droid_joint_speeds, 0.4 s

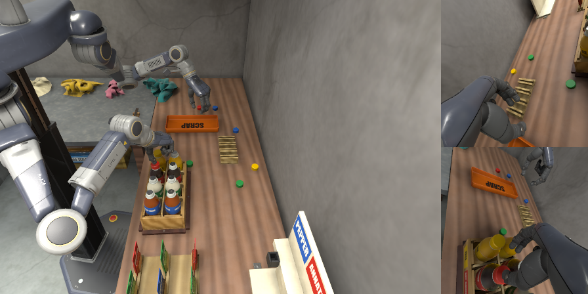R joints 35 56 -92 117 49 -68 14, 348 28 178, 0 0 -100, 42 91 0, 39, tips 15 19 125, 23 73 125, 6 73 126, -10 41 66, -21 39 60. L joints 87 46 -69 107 66 -83 -26, 426 333 200, 0 0 -100, -86 50 0, 37, tips 15 -21 124, 24 -73 125, 6 -73 125, -10 -41 66, -22 -39 60. Torso joints 655. Base. Camera 636 -624 834, -8 75 -66, 99 14 4

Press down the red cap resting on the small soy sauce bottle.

[0.03, -0.02, -0.09, -0.06, -0.04, 0.09, -0.02, 0.61, 0.001, 0.002, -0.001, 0.000, 0.000, 0.000, 0.000, 0.000, 0.000, 0.000, 0.000, 0.000, 0.000, 0.000, 0.000, -0.02, 0.01, 0.00, -0.02, 0.00, 0.01, 0.00, 0.61, 0.000, 0.000, 0.000, 0.000, 0.000, 0.000, 0.000, 0.000, 0.000, 0.000, 0.000, 0.000, 0.000, 0.000, 0.000, 0.000, 0.000, 0.000, 0.000]
